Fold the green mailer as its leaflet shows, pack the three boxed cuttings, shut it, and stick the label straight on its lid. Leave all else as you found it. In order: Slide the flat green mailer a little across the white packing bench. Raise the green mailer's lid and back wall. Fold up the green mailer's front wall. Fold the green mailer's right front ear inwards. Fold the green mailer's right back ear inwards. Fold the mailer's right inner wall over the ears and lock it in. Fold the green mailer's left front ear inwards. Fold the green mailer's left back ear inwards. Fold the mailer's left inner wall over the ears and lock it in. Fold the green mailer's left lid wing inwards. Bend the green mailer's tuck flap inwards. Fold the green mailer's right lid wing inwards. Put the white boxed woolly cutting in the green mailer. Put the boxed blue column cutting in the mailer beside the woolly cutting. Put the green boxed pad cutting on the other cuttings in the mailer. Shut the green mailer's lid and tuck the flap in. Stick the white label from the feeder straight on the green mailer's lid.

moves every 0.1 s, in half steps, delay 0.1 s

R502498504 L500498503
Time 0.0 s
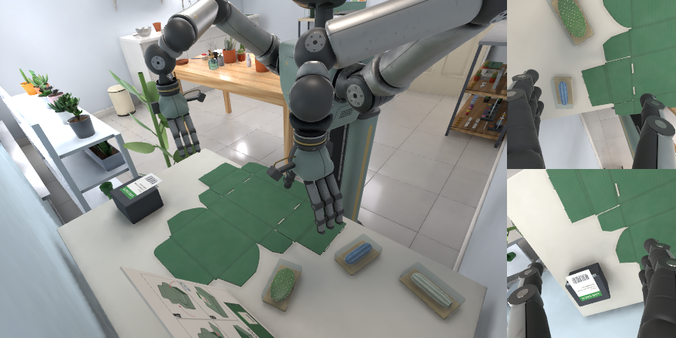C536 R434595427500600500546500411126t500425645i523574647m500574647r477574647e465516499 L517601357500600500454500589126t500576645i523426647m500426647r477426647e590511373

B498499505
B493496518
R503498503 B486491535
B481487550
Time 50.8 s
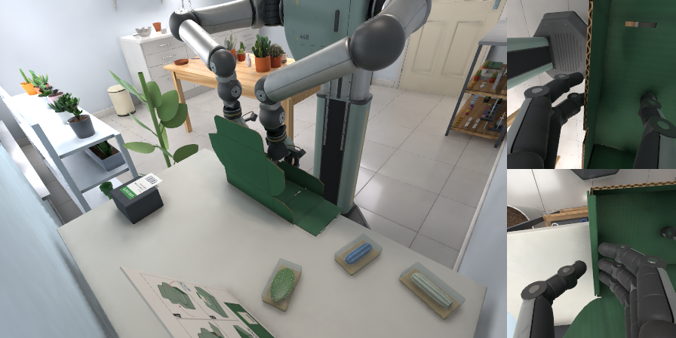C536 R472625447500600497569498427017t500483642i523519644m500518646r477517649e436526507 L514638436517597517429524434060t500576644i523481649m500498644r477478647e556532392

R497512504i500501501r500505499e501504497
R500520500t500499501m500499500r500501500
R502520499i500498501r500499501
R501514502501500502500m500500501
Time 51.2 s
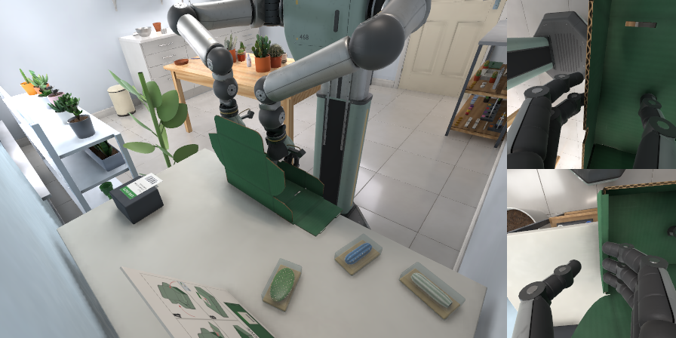C536 R470624449501600499568499427026t500477644i523522646m500521646r477522646e436524507 L514638436517597517429524434060t500576644i523481649m500498644r477478647e556532392

R499514503
hold
Rr500501502
Ri500501502m500502502 L511518499t500492503m500503499
Rm500503502r500502502 L506504495t500497501m500501500
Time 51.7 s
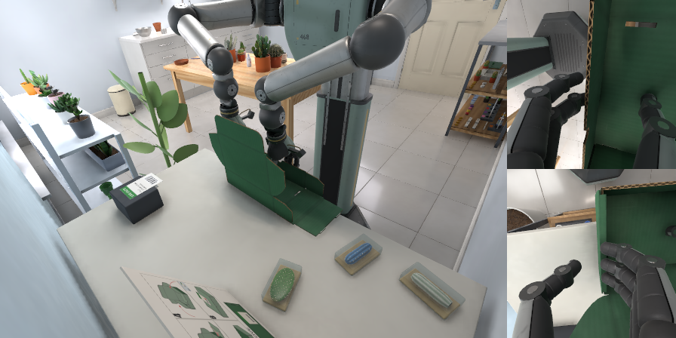C536 R471624449501600498568498427024t500477644i523520646m500519646r477520646e436524508 L514638436517597517429524434060t500576644i523481649m500498644r477478647e556532392

L502488490t500499500m500499500
Ri500502502 L501476493t500501500i500499500r500499500
Rm500504502r500503502 L504466498t500501500i500498500m500500499r500498500
L506444499m500500499r500498500
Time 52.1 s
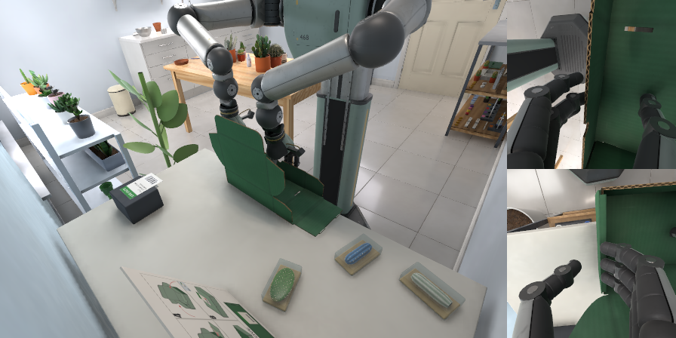C536 R471624449501600499568498427024t500477644i523520646m500519646r477519646e435524508 L514635435521596520430530435063t500576644i523480649m500495645r477478647e555530392

Rm500505502r500504502 L509424495i500496499m500494500r500494500e511436495
Ri500503501 L516420483499500498500i500493498m500489501r500490500e517424494
Rm500505501r500504501 L521430476i500489498m500482502r500485500
L516460483i500489498m500482502r500484500
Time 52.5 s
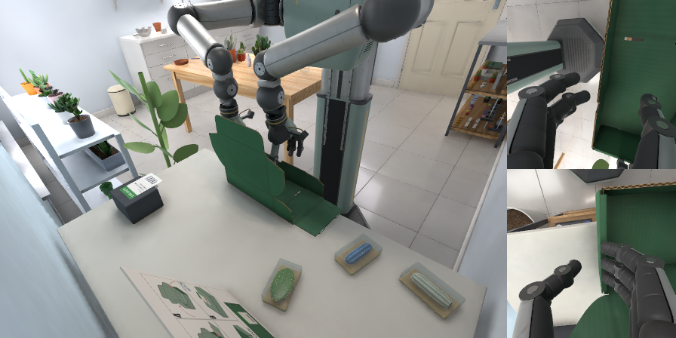C536 R471624449501600498568498427025t500477644i523521647m500520647r477520647e435524508 L517619432522595520430530435070t500576644i523475648m500488645r477470647e558518390

Rm500505501r500504501 Li500489499m500482501r500485500
L502500499t500501500i500490500m500484501r500487500
Li500489500m500486500r500488500
Li500489500m500487500r500491500
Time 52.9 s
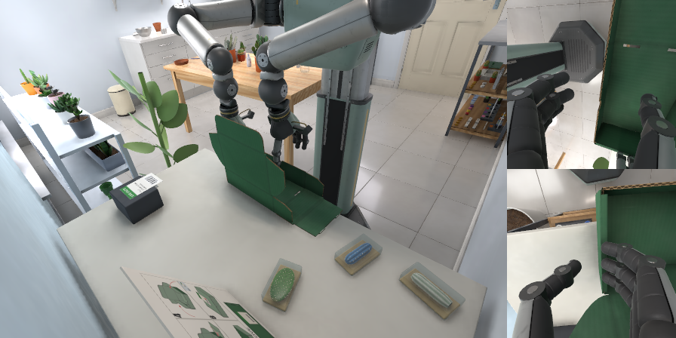C536 R471624449501600499568498427026t500477644i523521646m500521646r477521646e435524508 L518616431522595521430531435092t500577644i523462647m500467647r477452647e562515389

Rm500505501 Li500489500m500488500
L501502497i500489500m500488500
L501504497m500488500
Lm500491500
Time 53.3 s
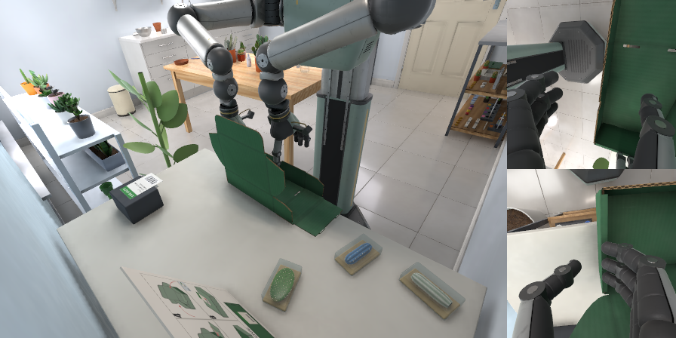C536 R471624449501600498568498427026t500477644i523522646m500521646r477521646e435524508 L518616430523595521430531435107t500577645i523448647m500452647r477446647e561515389

Ri500501502m500504502 Lt500499500
hold
hold
Lt500499500
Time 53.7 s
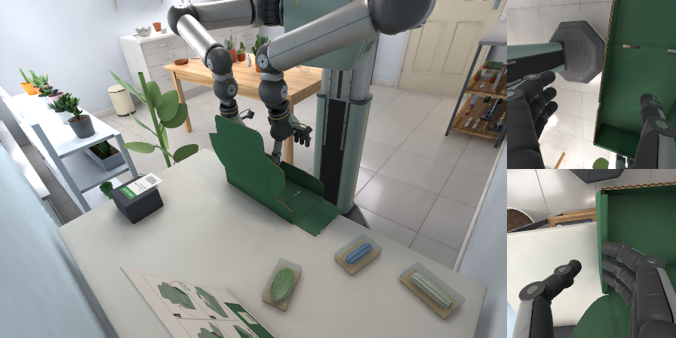C536 R471624449501600499568498427026t500477644i523521647m500521647r477521647e435524508 L518616430523595521430531435112t500576645i523446647m500446647r477446647e561515389

Lt500498500
Lt500498500
Ri500501501 Lt500498500
Lt500498500
Lt500497500
Lt500497500
Rt500499500i500502501m500505501r500504501 L502498499t500495500
R503496501t500495500i500506501m500510501r500509501 L519486484503492501500t500493500i500503500m500503500r500503500
R507470496t500492500i500511501m500514501r500513501e510474484 L540468464507482501500t500491500i500506500m500507500r500507500
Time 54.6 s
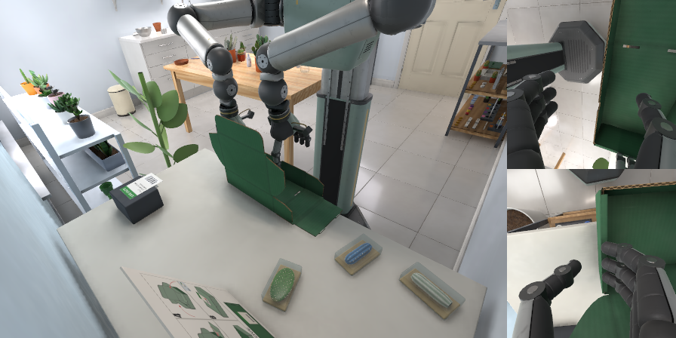C536 R471624449501600499568498427026t500477644i523521647m500521647r477521647e435524508 L518616430523595521430531435106t500569645i523446647m500445647r477446647e562515389

R516460487501480502500t500489500i500512500m500513500r500513500e513450477 L549462459513464500500t500490500i500509500m500510500r500510500
R525470487501454502500i500507499m500505499r500506499e516454474 L547468469519446502500t500489500i500511500m500511500r500511500
R529484487501440502500m500500499r500501499 L543478478521436502500t500488500i500511500m500511500r500511500
R527490486500436500500 L540484482523434502500t500488500i500511500m500511500r500511500
